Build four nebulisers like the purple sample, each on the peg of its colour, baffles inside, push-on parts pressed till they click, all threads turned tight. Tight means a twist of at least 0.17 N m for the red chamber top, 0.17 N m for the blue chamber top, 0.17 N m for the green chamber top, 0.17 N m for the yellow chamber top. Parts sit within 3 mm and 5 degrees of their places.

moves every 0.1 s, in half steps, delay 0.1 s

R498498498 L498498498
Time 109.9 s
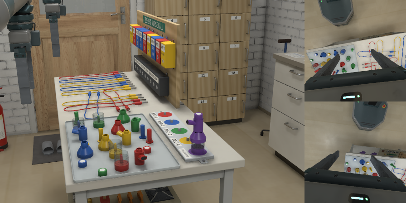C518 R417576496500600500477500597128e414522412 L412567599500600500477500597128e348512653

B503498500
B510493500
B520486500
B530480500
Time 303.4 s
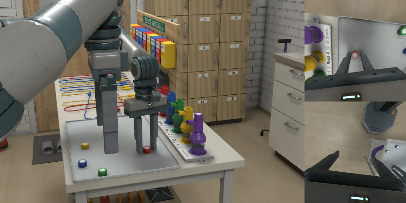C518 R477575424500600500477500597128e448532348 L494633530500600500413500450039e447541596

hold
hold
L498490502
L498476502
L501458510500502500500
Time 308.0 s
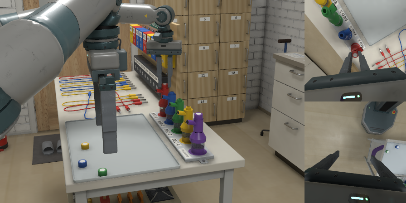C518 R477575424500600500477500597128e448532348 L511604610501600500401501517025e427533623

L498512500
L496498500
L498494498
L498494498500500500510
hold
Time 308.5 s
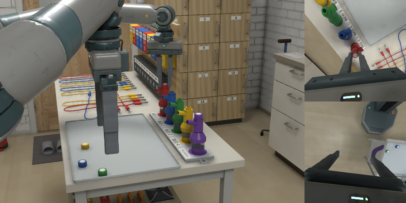C518 R478576424500600500477500597128e448532348 L511604610500600500401500517025e427533623

hold
L496496500
L496496500
L498486500
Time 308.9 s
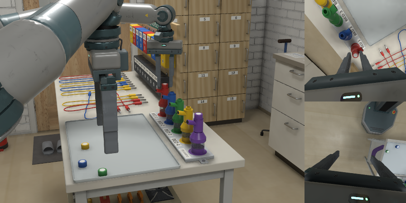C518 R477575424500600500477500597128e448532348 L511603610500600500401500517035e427533623

L496472499500502500505
L488458487500504500500
L478454470500510500500
L463464442500518500500
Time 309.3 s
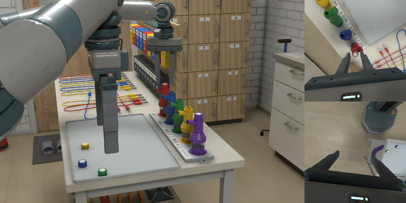C518 R477575424500600500477500597128e448532348 L511599609500600500402500518040e426531623

L448482420500526500500e481482512
L435504401500532500500e482490514
L430518392498534500500e485498512
L428524388498534500500
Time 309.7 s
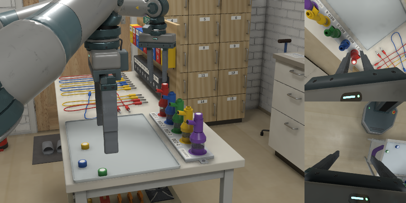C518 R477575424500600500477500597128e448532348 L503595597501600501405500531040e422527626

L426528386498536502500
L428528386498536502500
L428528386498536502500
L428526386498536502500
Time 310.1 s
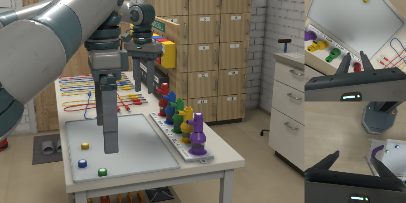C518 R477575424500600500477500597128e448532348 L489601574501600501416500554040e422528626

L426526386498536500500e527502476
L426528386498536500500
L426528386498536500500
L428528386498536502500
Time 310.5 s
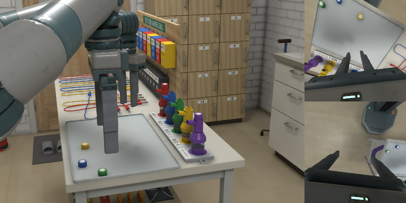C518 R477575424500600500477500597128e448532348 L478605557501600500428500569040e425528623

L428526388498536502500
L430526388498536502500e555508439
L428526388498536500500e558506428
L426528388500536500500
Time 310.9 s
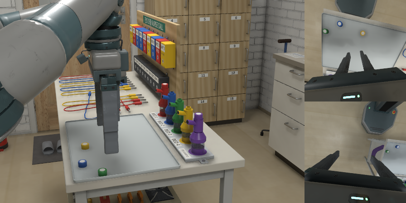C518 R477575424500600500477500597128e448532348 L464611534500600500447500585040e436529611

L428526390500534500500
L433524397498532502500
L441522411498528502500
L456518435498522500500
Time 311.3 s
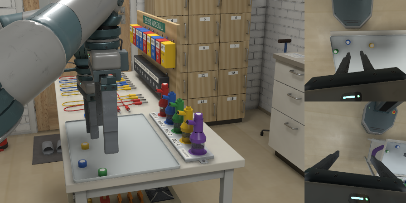C518 R477575424500600500477500597128e448532348 L451615514500600500466500594040e447532595

L471518459498514500500
L486516482
L493518495
hold
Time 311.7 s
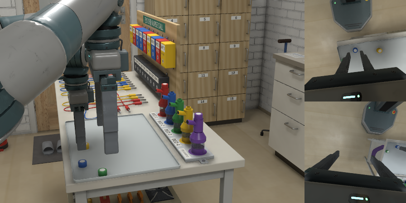C518 R477575424500600500477500597128e448532348 L447619507500600500474500597040e450534590

L498506502
hold
hold
hold
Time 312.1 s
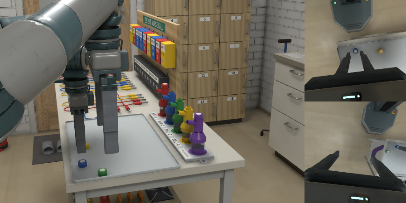C518 R477575424500600500477500597128e448532348 L447620507500600500474500597040e450535590

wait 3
L498500502
hold
hold
L498508502
L498522502
L498546502e505528491
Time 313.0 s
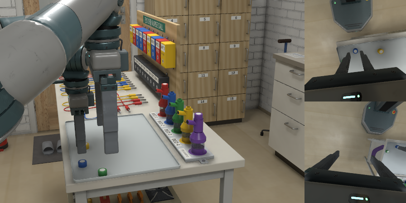C518 R477575424500600500477500597128e448532348 L447621507500600500474500597040e450536590

L498560502502500498500
L496558502
L496542500
L498522500
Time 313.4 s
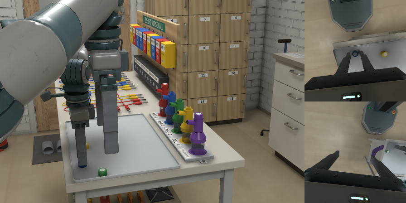C518 R477575424500600500477500597128e448532348 L447631508500600501474499597040e451541589

hold
hold
hold
L496498502500500500460
hold
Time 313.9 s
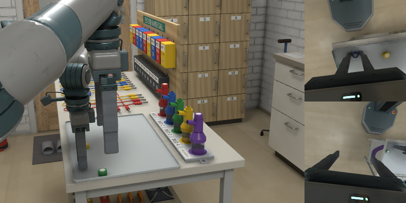C518 R477575424500600500477500597128e448532348 L447633507500600500474500597040e451544589

hold
hold
L498492500
L500480502
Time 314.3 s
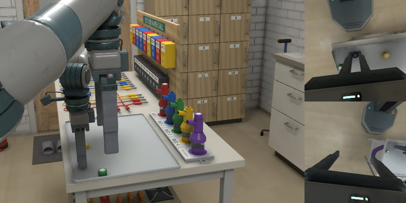C518 R477575424500600500477500597128e448532348 L447633508500600501474500597025e451543589

L507462509
L517446524
L536440544
L555446568
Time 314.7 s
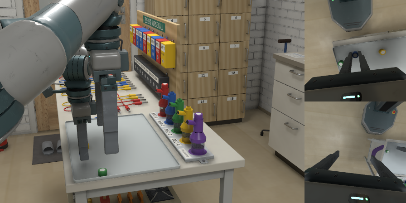C518 R477575424500600500477500597128e448532348 L450625511500600500474500597025e449538593

L569456584
L576460595
L578462597e452478568
L581460599e456478556
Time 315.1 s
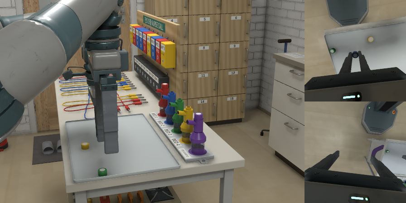C518 R477575424500600500477500597128e448532348 L461618524500600500474500597025e442534604

L581460599
L581460599
L581460599
L581460599
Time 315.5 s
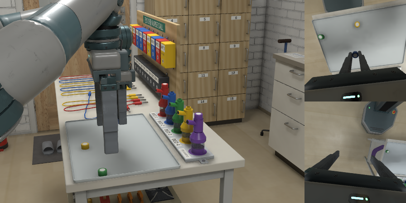C518 R477575424500600500477500597128e448532348 L478611544500600500474500597025e433531615

L581460599
L581460599e487490512
L581460599e493490505
L581460599e500490498
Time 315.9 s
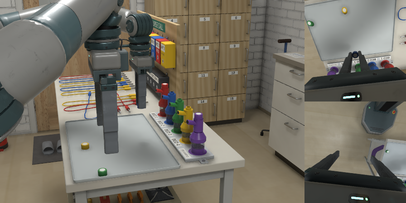C518 R477575424500600500477500597128e448532348 L491604559500600500474500597025e430530618

L580462597e507494491
L580460597
L576468593
L571478586
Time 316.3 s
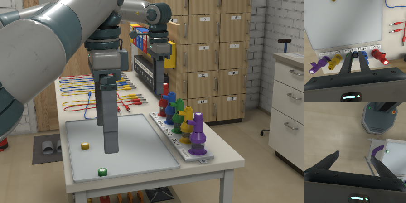C518 R477575424500600500477500597128e448532348 L506598577500600500474500597025e431528617

L557492570
L540502547
L521510526
L507516509
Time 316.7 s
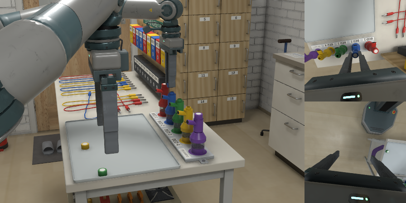C518 R477575424500600500477500597128e448532348 L516597588500600500474500597025e434529614

L500516502
L498510500
hold
hold
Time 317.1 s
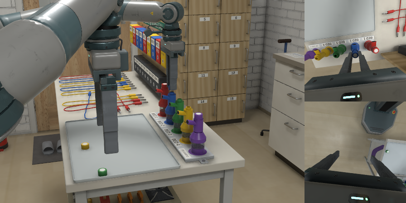C518 R477575424500600500477500597128e448532348 L517599589500600501474500597025e435531613

hold
L496504500
L496510499498498500500
L498518498
L498520500
L498522500
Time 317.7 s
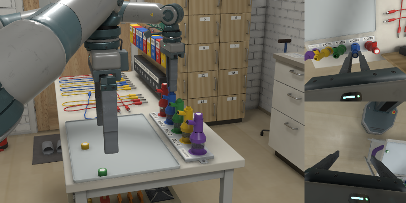C518 R477575424500600500477500597128e448532348 L517601589500600500473500596025e435532614

L496524500
L496524500
L496530500
hold
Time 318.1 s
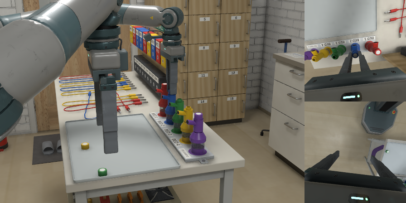C518 R477575424500600500477500597128e448531348 L517603589501600500473500596025e435533614

hold
L498530500
hold
hold
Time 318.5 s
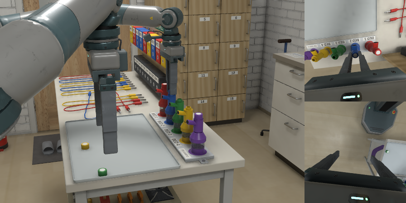C518 R477575424500600500477500597128e448532348 L517604589501600500473500596025e435534614

L498512500
L498498500
L498494500
L496494500500502500510
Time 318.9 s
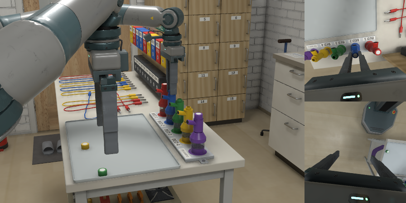C518 R478576424500600500477500597128e448532348 L517604589500600500473500596025e435534614

hold
hold
hold
L498496500
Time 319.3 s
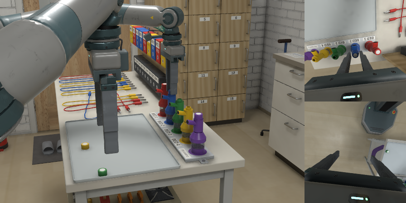C518 R477575424500600500477500597128e448532348 L517603589500600500474500597035e435533614

L498486500
L496472497500500500505
L488458481
L477454463
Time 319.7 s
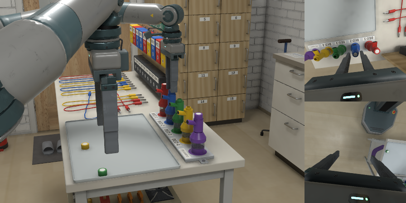C518 R477575424500600500477500597128e448532348 L517600588500600500474500597040e435532614

L462468434e496474499
L447488412e494480501
L439510397
L436520389
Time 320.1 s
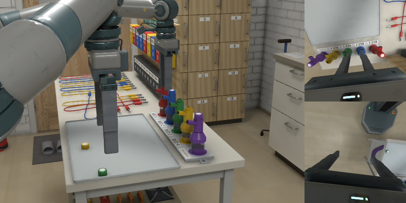C518 R477575424500600500477500597128e448532348 L510596576500600501474499597040e433528614

L434528387
L433530385
L433530385
L433530385e526506469
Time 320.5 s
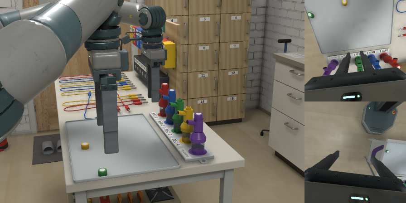C518 R477575424500600500477500597128e448532348 L499601556501600501474499597040e434528613

L433530385e530502462
L432530388
L434528387
L434530387
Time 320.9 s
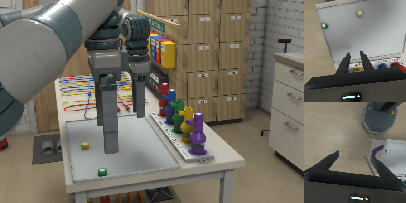C518 R477575424500600500477500597128e448532348 L485607533500600501474499596040e441528604

L434530387
L434530387
L432528388e541508422
L434528389e540508416
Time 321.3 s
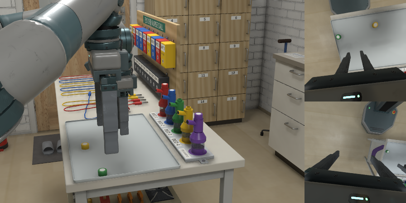C518 R477575424500600500477500597128e448532348 L475612515500600501474499596040e446529595

L439526399
L447524412
L462520436
L475518461
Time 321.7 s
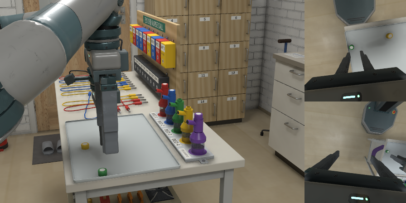C518 R477575424500600500477500597128e448532348 L465617497500600501474499596040e453531580

L488518483
L493518495498500500500
hold
L498504502
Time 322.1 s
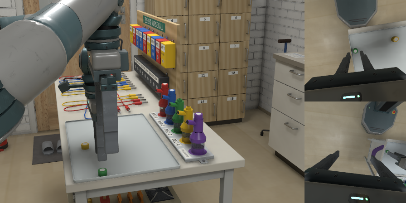C518 R477575424500600500477500597128e449532348 L463620494500600500474500596040e455533576

hold
hold
hold
L498508500500498500500
L500520500
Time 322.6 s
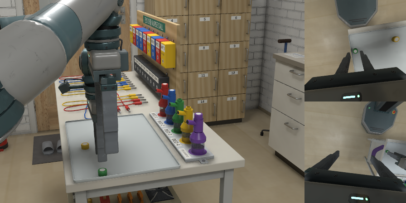C518 R477575424500600500477500597128e448532348 L463621494500600500474500596040e455534576

L500542500
L498556502
L498552502
L498538502
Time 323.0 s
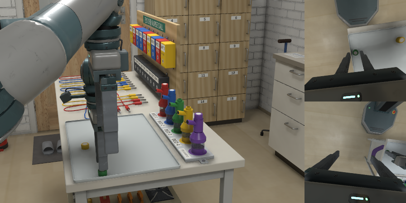C518 R477575424500600500477500597128e448532348 L464628494500600500473500596040e456538575

L498520502
hold
hold
L498498500
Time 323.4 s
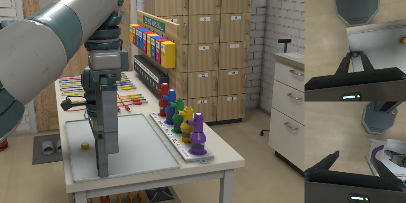C518 R477575424500600500477500597128e448532348 L464632494500600500473500596040e456542575

L498498500500498500460
hold
hold
hold
L498490502
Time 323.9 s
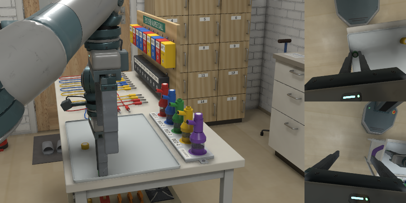C518 R477575424500600500477500597128e448532348 L464632494500600500472500596025e456542575

L498478502
L505460509e495470511
L515444524
L534438546
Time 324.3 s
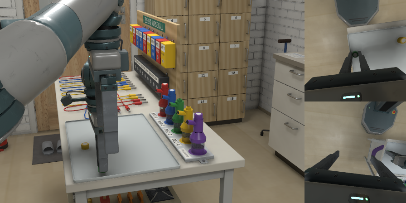C518 R477575424500600500477500597128e448531348 L465626495500600500472500596025e455537577

L551444570
L567452588
L573456598
L577456599
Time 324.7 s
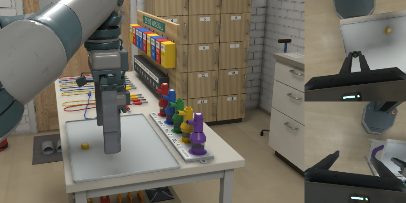C518 R477575424500600500477500597128e448531348 L474618507499600500472500596025e452533585

L577454599
L577456599e472482548
L577456601
L577456601
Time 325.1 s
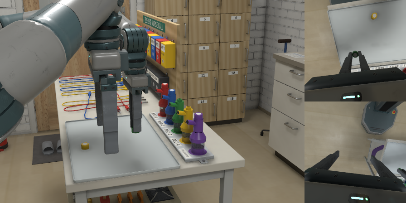C518 R477576424500600500477500597128e448532348 L488611524499600500472500596025e446531596

L577454601
L575456602
L575458600
L575456600
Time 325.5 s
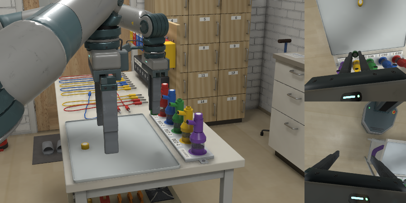C518 R477575424500600500477500597128e448532348 L502603542499600500472500596025e443529602

L577456599
L572462596
L567474588
L553488570
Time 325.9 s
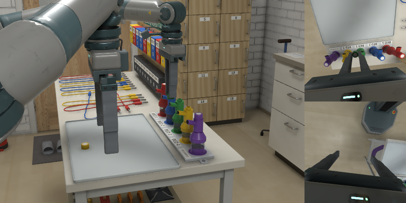C518 R477575424500600500477500597128e448532348 L518595561499600499472500596025e443528602

L534500548
L517510526
L505518509
L500516502
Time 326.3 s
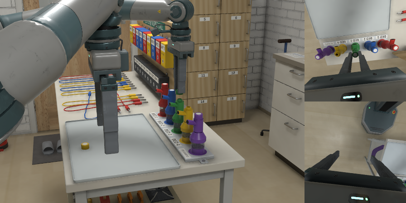C518 R477575424500600500477500597128e448532348 L523596568499600500472500596025e444529600

hold
hold
hold
L496506500e501498496
L496512502498500498500e498502502
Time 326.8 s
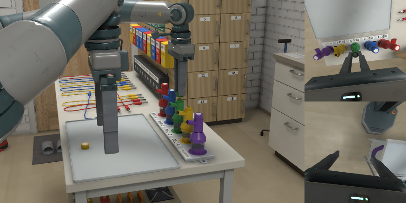C518 R477575424500600500477500597128e448532348 L523598567500600500472500596025e444530600

L496518502e502512502
L496520502e500514502
L496524500e506518497
L498522500
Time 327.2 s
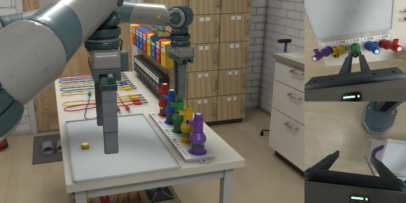C518 R477575424500600500477500597128e448532348 L523601568500600499472501596025e443531601

L496524500
L496530500
hold
hold
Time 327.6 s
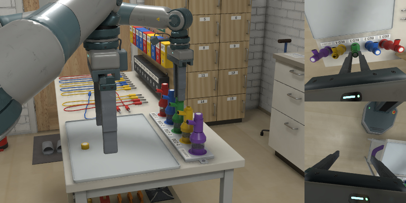C518 R477575424500600500477500597128e448532348 L523603568501600500472501596025e444532601

L496530500
hold
hold
L496512500
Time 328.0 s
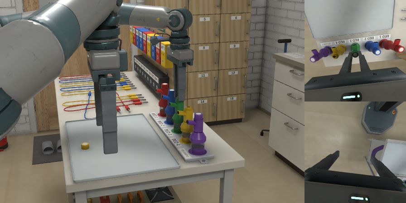C518 R477575424500600500477500597128e448532348 L523603568501600500472501596025e444532601

L496498500
L496494500
L496494500500500500510
hold
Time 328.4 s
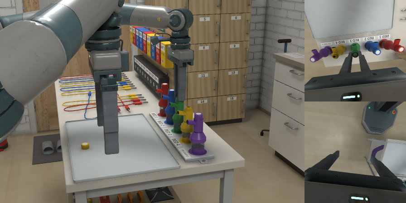C518 R478576424500600500477500597128e448532348 L523603568500600499472501596025e443532601

hold
hold
hold
L496486500
